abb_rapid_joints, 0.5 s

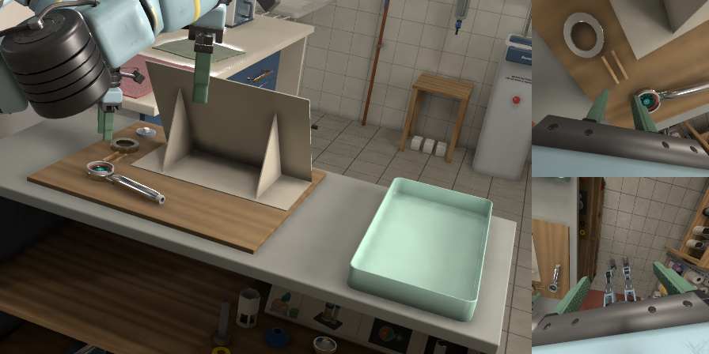R joints 120 23 -74 78 -77 115 -120, 482 -130 444, 0 0 -100, 0 -100 0, 110. L joints 66 102 -79 121 84 -64 44, 260 509 97, 0 -2 -100, 39 -92 2, 40. Torso joints 498. Base. Camera 483 -1146 754, 10 91 -40, 99 -5 13
T_ROB_R: MoveAbsJ [120.2,22.9,-74.0,78.2,-77.2,115.2,-119.5], vmax, fine, tool0;
T_ROB_R: g_MoveTo 110.0;
T_ROB_L: MoveAbsJ [65.7,102.2,-79.3,121.0,83.9,-64.2,43.6], vmax, fine, tool0;
T_ROB_L: g_MoveTo 40.2;
Set_torso [497.8];
Set_base [0.0,0.0,0.0];

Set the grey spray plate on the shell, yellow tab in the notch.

T_ROB_R: MoveAbsJ [120.3,22.9,-74.0,78.2,-77.2,115.2,-119.5], vmax, fine, tool0;
T_ROB_L: MoveAbsJ [64.6,100.4,-78.4,97.5,93.8,-63.8,0.0], vmax, fine, tool0;
